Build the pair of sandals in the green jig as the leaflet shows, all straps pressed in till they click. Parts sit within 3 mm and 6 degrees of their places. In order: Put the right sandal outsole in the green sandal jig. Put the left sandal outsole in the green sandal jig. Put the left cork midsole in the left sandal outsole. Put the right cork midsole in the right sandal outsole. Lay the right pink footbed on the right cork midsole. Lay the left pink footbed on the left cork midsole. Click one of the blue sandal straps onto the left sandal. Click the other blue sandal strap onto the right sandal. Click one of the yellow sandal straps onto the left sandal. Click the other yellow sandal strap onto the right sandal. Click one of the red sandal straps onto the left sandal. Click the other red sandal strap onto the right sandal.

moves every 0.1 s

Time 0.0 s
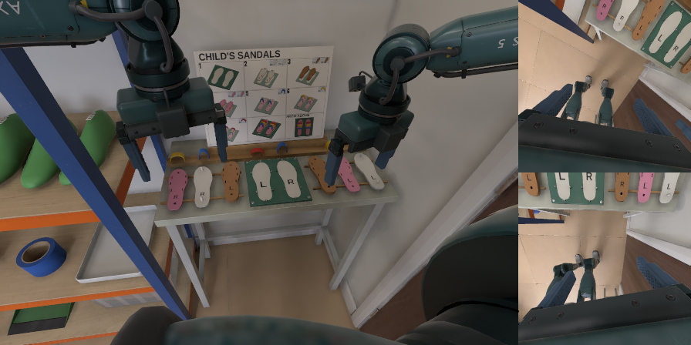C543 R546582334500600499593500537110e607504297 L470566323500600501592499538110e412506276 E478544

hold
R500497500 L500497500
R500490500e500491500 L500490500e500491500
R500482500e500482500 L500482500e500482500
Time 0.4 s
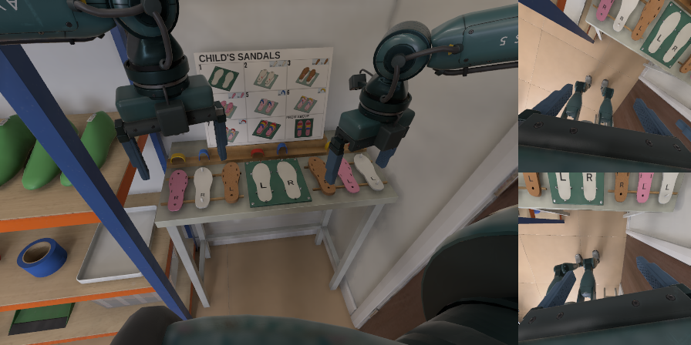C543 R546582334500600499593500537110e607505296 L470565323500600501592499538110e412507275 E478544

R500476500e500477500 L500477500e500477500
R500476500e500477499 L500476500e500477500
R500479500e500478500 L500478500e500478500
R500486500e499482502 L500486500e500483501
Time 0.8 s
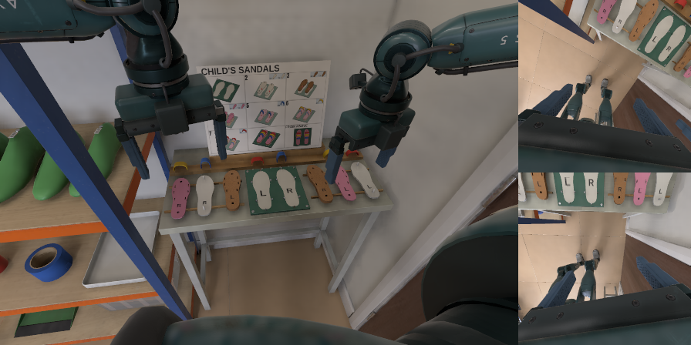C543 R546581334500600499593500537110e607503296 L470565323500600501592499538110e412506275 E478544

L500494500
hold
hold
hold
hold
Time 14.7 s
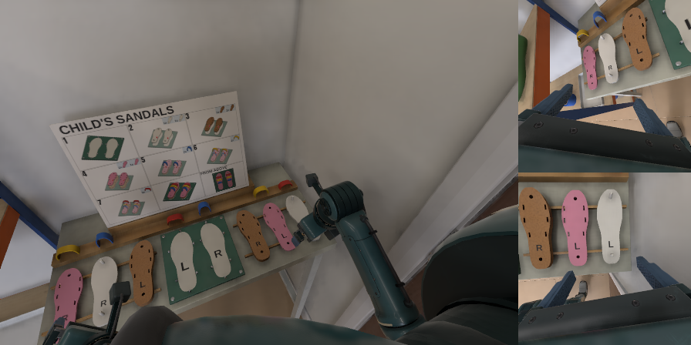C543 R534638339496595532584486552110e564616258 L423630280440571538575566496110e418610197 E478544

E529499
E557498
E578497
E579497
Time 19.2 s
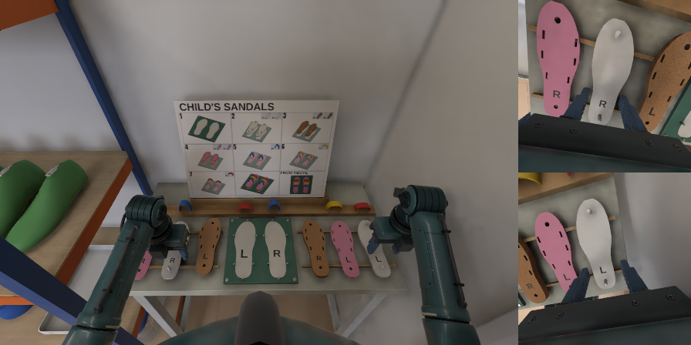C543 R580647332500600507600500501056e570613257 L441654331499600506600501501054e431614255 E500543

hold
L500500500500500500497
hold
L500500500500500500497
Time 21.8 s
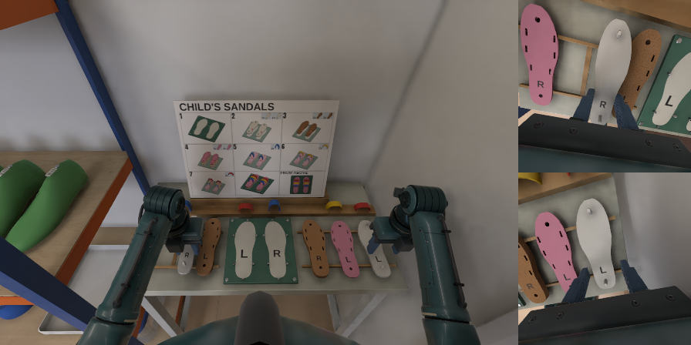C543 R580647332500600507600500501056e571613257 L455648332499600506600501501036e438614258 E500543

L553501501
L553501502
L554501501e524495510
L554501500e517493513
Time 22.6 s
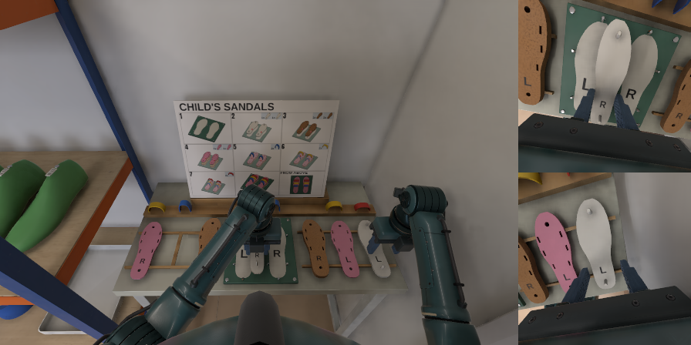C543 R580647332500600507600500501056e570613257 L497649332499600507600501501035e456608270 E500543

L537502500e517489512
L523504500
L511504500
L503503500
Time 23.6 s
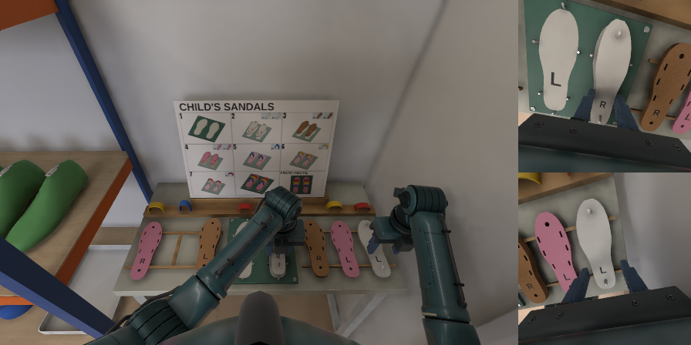C543 R580647332500600507600500501056e570613257 L511651333500600507600500501035e462604273 E500543

L499509501
L499510500
L499507500
L500505500
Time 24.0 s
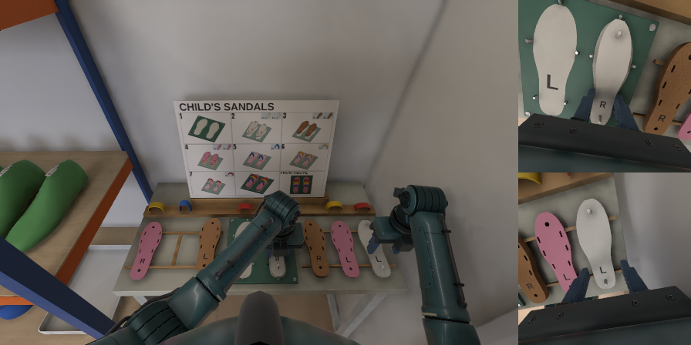C543 R580647332500600507600500501056e570613257 L511654333500600507600500501035e462605273 E500543

hold
hold
L500502500500500500520
hold
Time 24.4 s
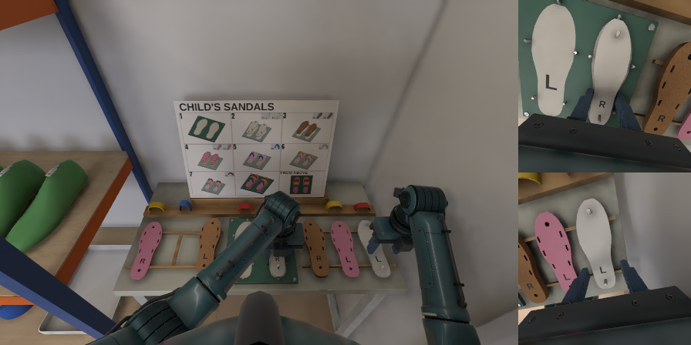C543 R580647332500600507600500501056e570613257 L511654333500600507600500501045e462604273 E500543

hold
hold
R499501501 L498501500
R497507501 L498494500501500501500
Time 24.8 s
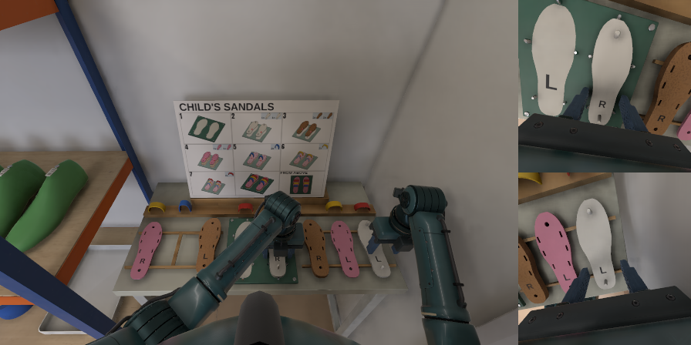C543 R580648332500600507600500501056e570613257 L511654333499600507600501501055e462604273 E500543

R494513501500500500497 L497487500502500500500
R495515500 L490486500503500500500
R498513499 L478491501502500500500
R499509500 L464494501502500500500
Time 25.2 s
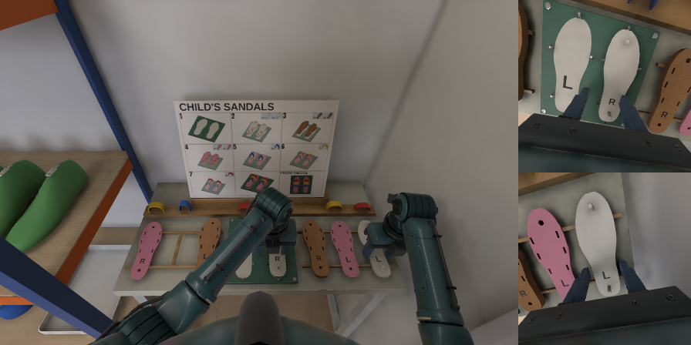C543 R579654332500600507600500501053e569613256 L504649333499599510600501501055e458606272 E500543

R499504500500500500497 L455496501502500500500
L450497501502500500500
R500500500500500500497 L449498500502500500500
L449497500502500501500
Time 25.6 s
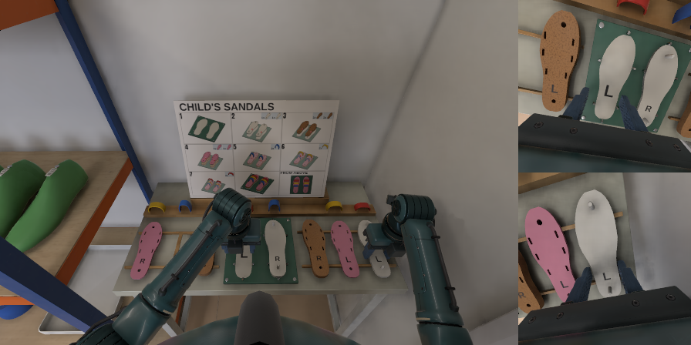C543 R578654332500600507600500501047e569613255 L483648333500599514600500501055e443610267 E500543

R500500501500500500497 L449497501502500501500
L449497501502500500500
R500500500500500500497 L449497501502500500500
L454498500502500500500
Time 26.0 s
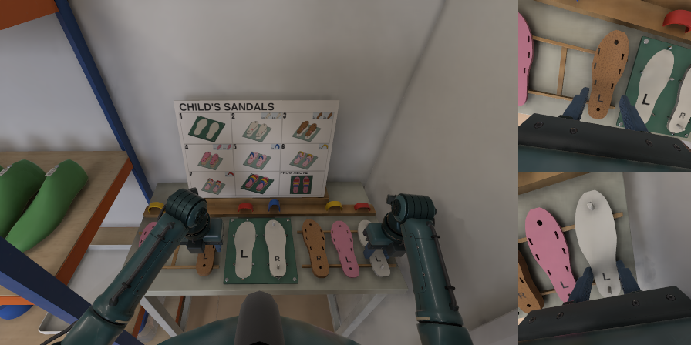C543 R578654332500600507600500501043e569613256 L464647333499599516600500501055e428611261 E500543

L460498500
R500500500500500500497 L471498500
L483499500
L493500500
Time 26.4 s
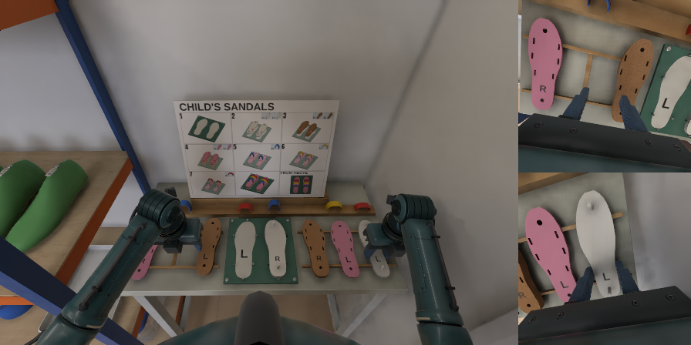C543 R578654332500600507600500501041e569613256 L451646333500598517600500501055e420610258 E500543

R500500500500500500497
hold
hold
R500490500500500500497
R500481500
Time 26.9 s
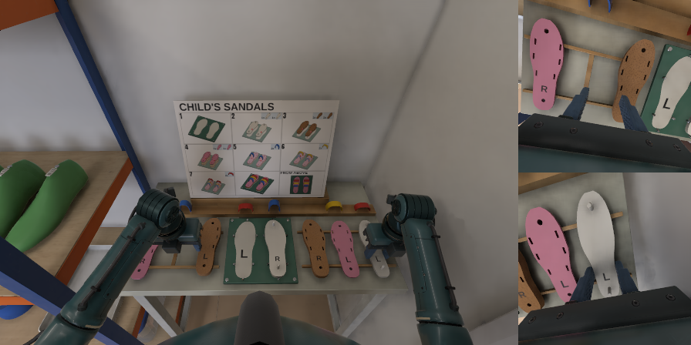C543 R578654332500600506600500501039e569613256 L451646333499598517600500501055e420610258 E500543

R497478501
R491482501
R476490503500500500497
R462496506
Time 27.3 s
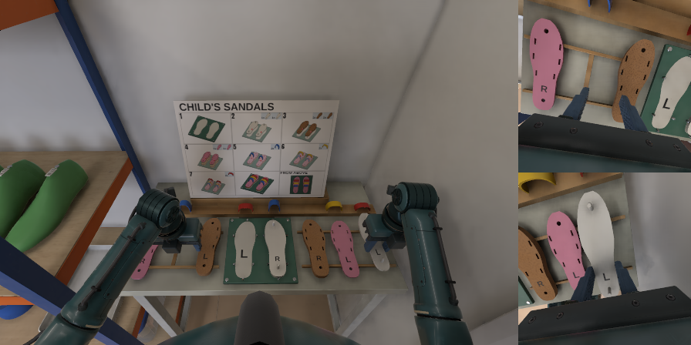C543 R574645333500600507600500501037e567613258 L451646333499598517600500501055e420610258 E500543

R453499507
R449500507
R447501507
R447500507
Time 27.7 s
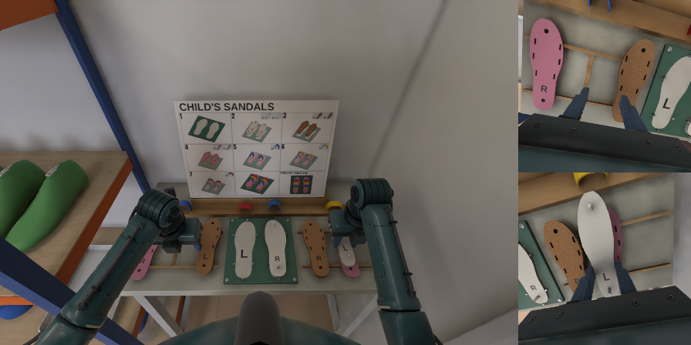C543 R552645336500600507600500501036e556613261 L451646333499598517600500501055e420610258 E500543

R447499506
R446500504e476496506
R445500501e487496507 Le497498502
R446499498e492496508
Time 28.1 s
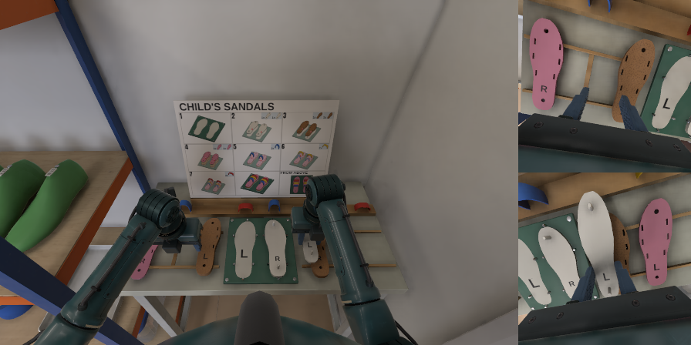C543 R532645338500600507600500500036e547611264 L451646333499598517600500501055e420610258 E500543

R447500495e494495509
R446500494e493494511
R447500493e491492512
R447500493e490491514
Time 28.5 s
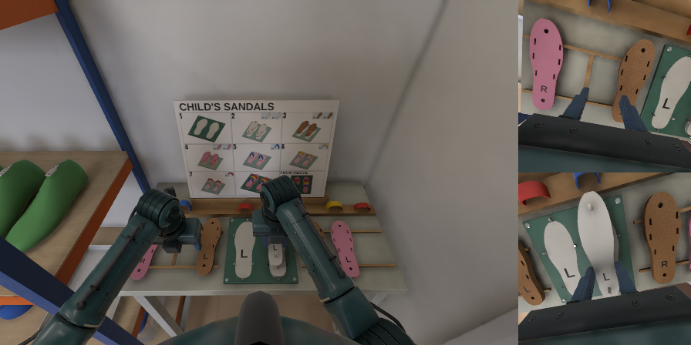C543 R506645335500600507600500500036e543608269 L451646333499598517600500501055e419610258 E500543

R452504493e488491513
R459509494e484492507
R473511496e488495503
R487510498e496498502
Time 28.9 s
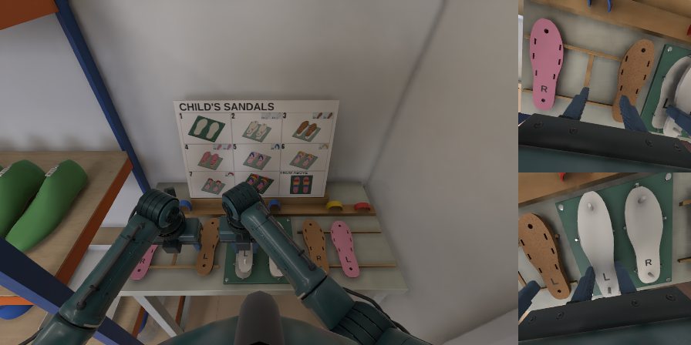C543 R489648333500600507600500500036e538605273 L451646333499598517600500501055e419610258 E500543

R497507500e502500501
hold
hold
hold
hold
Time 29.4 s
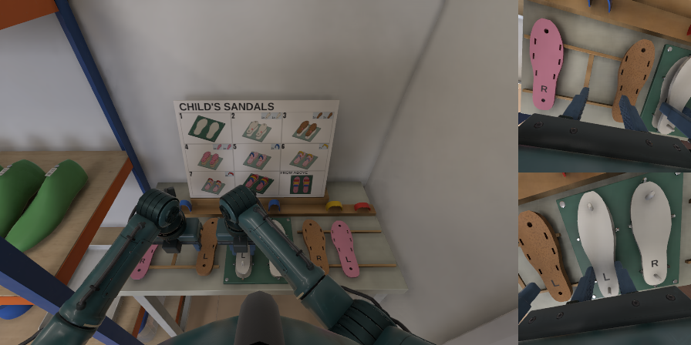C543 R488650333500600507600500501036e538604273 L451646333499598517600500501055e419610258 E500543

R501505499
R501509498
R501510498
R500507499
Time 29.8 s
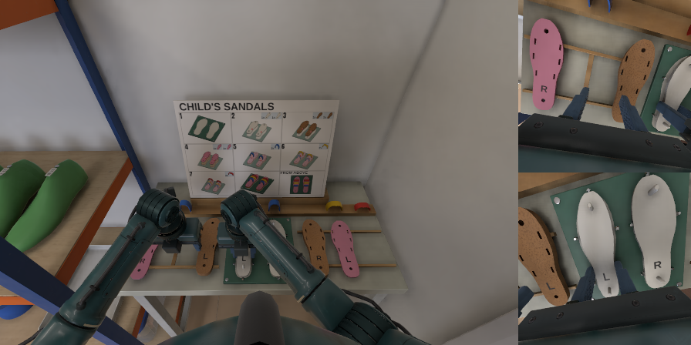C543 R489653332500600507600500501036e538605272 L451646333499598517600500501055e419610258 E500543

R500505500
hold
hold
R500501500500500500519
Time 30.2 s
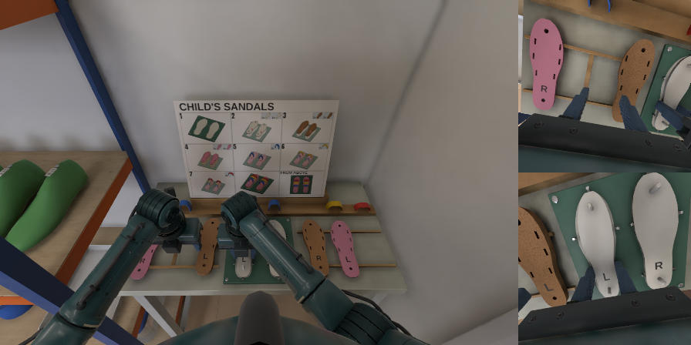C543 R489654332500600507600500501036e538605272 L451646333499598517600500501055e419610258 E500543

hold
hold
hold
R498500500
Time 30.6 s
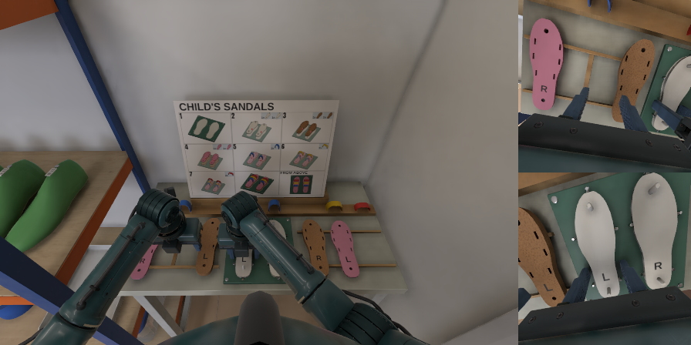C543 R489654332500600507600500501055e538605272 L451646333499598517600500501055e419610258 E500543

R499494500501500500500
R501487501503500500500
R512486501503500500500
R523490500502500500500 L501500500
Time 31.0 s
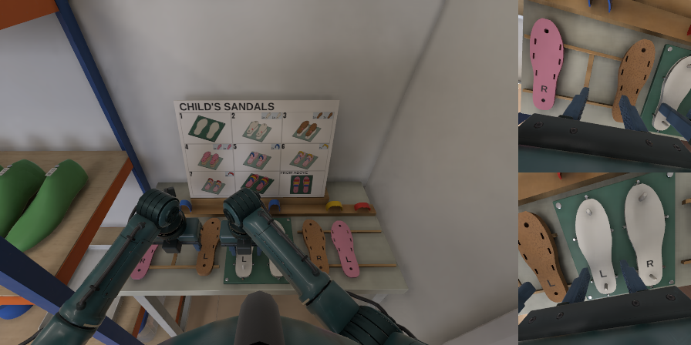C543 R492649332500599510600500501055e540606271 L451646333500598517600500501055e419610258 E500543

R537495500502500500500 L507501500
R546497499502500500500 L515501500
R551498499502500500500 L523501500499500501500
R551498499502500500500 L527502501
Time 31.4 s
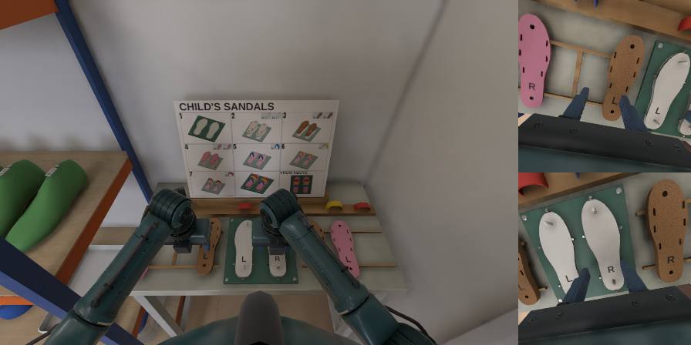C543 R511648332499599513600501501055e553610267 L458646333499599517600501501055e423610260 E500543

R552499500502500500500 L521502501500500500500
R552498500503500500500 L513501500
R547498500 L505500500
R542498499502500499500 L502500500
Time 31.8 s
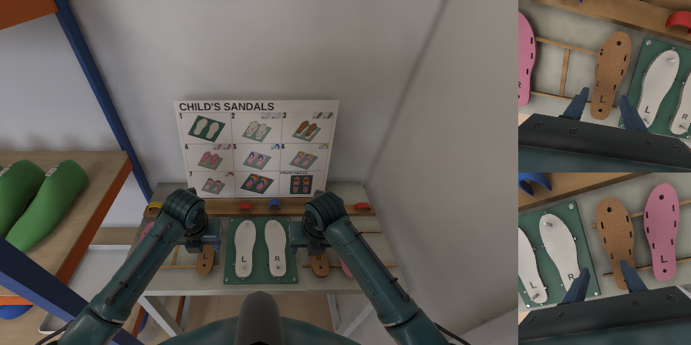C543 R532647332499599517600501501055e568612261 L463646334499599517600501501055e427611262 E500543

R529499500
R517500500
R507500500
hold
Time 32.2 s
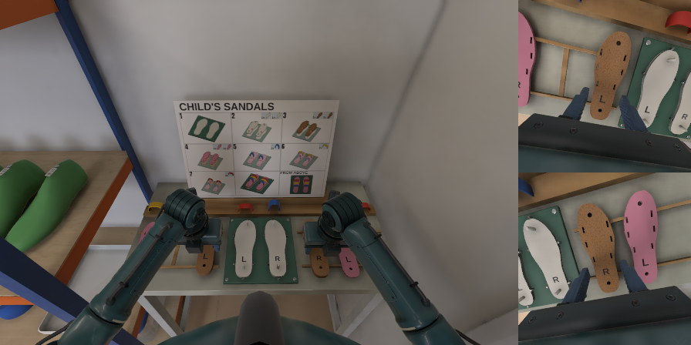C543 R539647332500598518600500501055e574611258 L463647334499599517600501501055e427611261 E500543

hold
R500500500 L500508499
L500515499500500500497
L499516499
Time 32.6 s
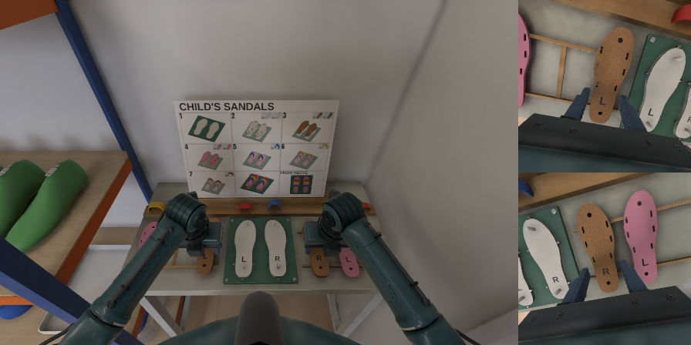C543 R539647332500598517600500501055e574611258 L463651333499599517600501501052e427611260 E500543

L500513500
L500508500
L500504500
hold
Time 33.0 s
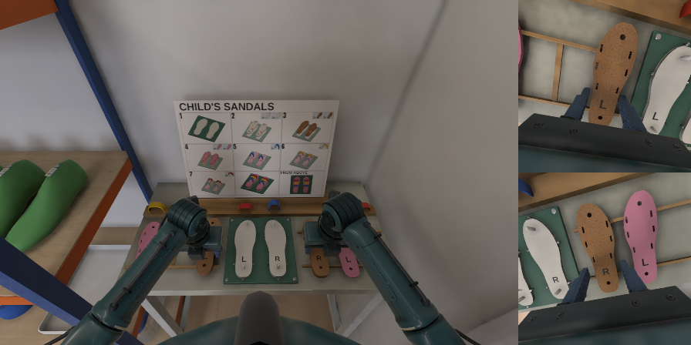C543 R539647332500598517600500501055e574611258 L463654333499599517600501501052e427612260 E500543

hold
L500500500500500500493
hold
L500500500500500500493
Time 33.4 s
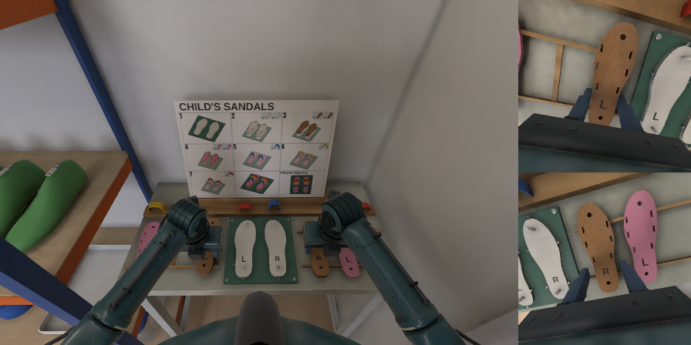C543 R539647332500598517600500501055e574611258 L463654333499599517600501501043e427612259 E500543

L500500500500500500493
hold
hold
L500500500500500500493
L500500500500500500504
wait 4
L500491500
L501482500
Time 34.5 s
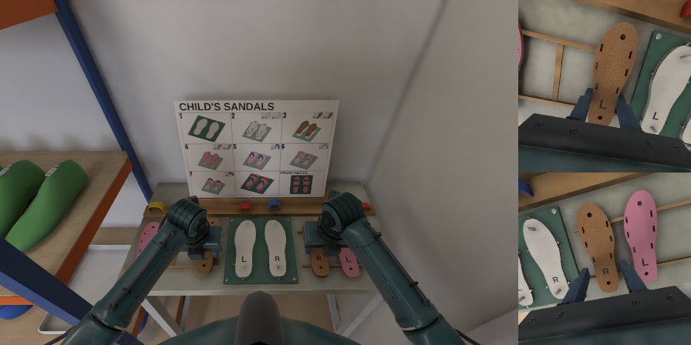C543 R539647332500598517600500501055e574611258 L463652333499599517600501500043e427612260 E500543

L508479500
L518482500
L533487499
L544493498
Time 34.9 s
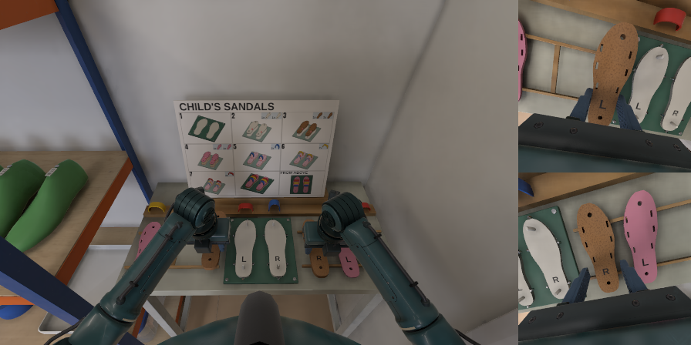C543 R539647332500598517600500501055e574611258 L468645333499599517600501501043e432611263 E500543

L547497497
L542500497
L528503499
L515506499
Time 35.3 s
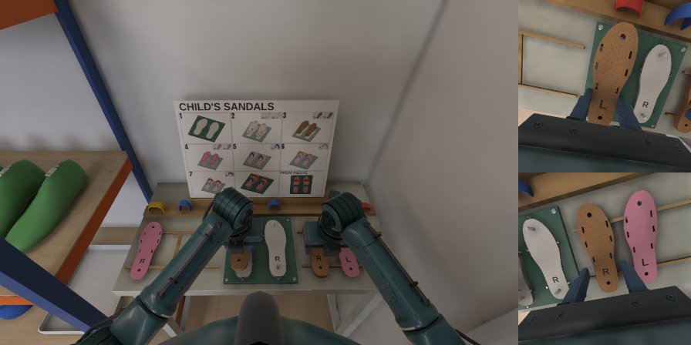C543 R539647332500598517600500501055e574611258 L487645332498599517600501501043e443611266 E500543

R500500500 L506504499
hold
L500500500
hold
hold
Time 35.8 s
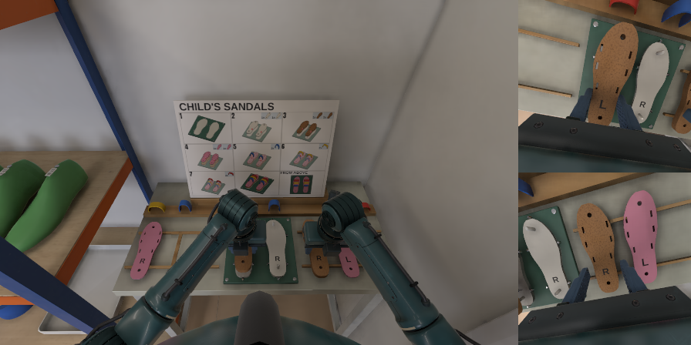C543 R539647332500598517600500501055e574611258 L489646332499599517600501501043e444611266 E500543

L499505500
L499509501
L500511501
L500511500
